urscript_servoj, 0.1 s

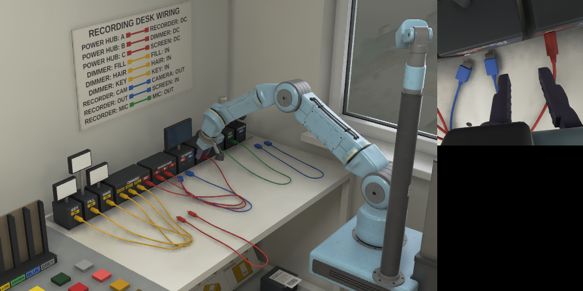R joints 5 56 9 68 -25 36 4, 794 -8 75, 44 -2 -90, -5 -100 0, 31. Torso joints 522. Base. Camera -686 1741 1155, 57 -71 -41, -78 -62 1
servoj([0.0838, 0.9715, 0.1546, 1.1838, -0.4327, 0.6297, 0.0654])
rq_move(144)
set_torso([0.522])
set_base([0.000, 0.000, 0.0000])

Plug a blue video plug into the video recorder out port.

servoj([-0.0133, 0.9583, 0.0845, 1.2321, -0.4247, 0.5758, 0.2027])
set_base([0.000, 0.000, -0.0003])
